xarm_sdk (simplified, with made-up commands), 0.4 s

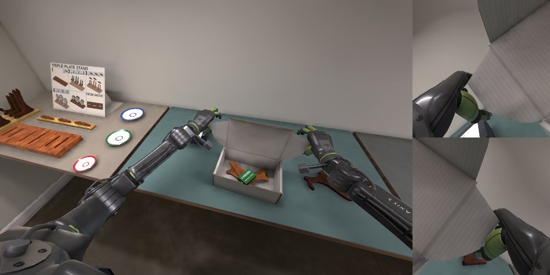R 685 -183 147, 70 20 -69, 66 19 73, 53, tips 15 13 124, 24 81 125, 7 81 126, -10 40 66, -21 39 59. L 686 182 151, 71 -20 -68, -65 19 -73, 54, tips 15 -12 124, 24 -81 126, 6 -81 125, -10 -40 66, -21 -39 59. Base. Camera 105 27 591, 71 24 -66, 32 -95 0
right.set_servo_cartesian([684.7, -183.5, 146.7, 133.4, -0.2, 106.1])
right.set_gripper_position(473)
right.move_thumb(15.2, 12.6, 124.2)
right.move_index(23.9, 81.4, 125.0)
right.move_middle(6.7, 80.8, 125.6)
right.move_ring(-9.6, 40.0, 66.3)
right.move_little(-21.2, 38.7, 59.2)
left.set_servo_cartesian([685.6, 182.2, 151.2, -132.9, 0.2, -105.8])
left.set_gripper_position(481)
left.move_thumb(15.3, -11.6, 124.2)
left.move_index(24.1, -80.7, 125.6)
left.move_middle(6.2, -81.3, 125.3)
left.move_ring(-10.1, -40.3, 66.3)
left.move_little(-21.0, -39.5, 59.3)
base.move(0.0, 0.0, 0.0)

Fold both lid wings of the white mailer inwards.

right.set_servo_cartesian([664.5, -167.3, 146.6, 133.4, -0.2, 105.0])
right.set_gripper_position(472)
right.move_thumb(15.3, 12.7, 124.3)
right.move_index(23.9, 81.3, 125.0)
right.move_ring(-9.6, 40.2, 66.4)
right.move_little(-21.4, 39.0, 59.0)
left.set_servo_cartesian([665.7, 164.8, 151.0, -133.0, 0.3, -104.7])
left.set_gripper_position(480)
left.move_thumb(15.3, -12.3, 123.8)
left.move_index(24.0, -80.9, 125.7)
left.move_middle(6.1, -80.9, 125.1)
left.move_ring(-10.1, -40.4, 66.6)
left.move_little(-21.3, -39.5, 59.0)
base.move(0.1, -0.1, 0.0)
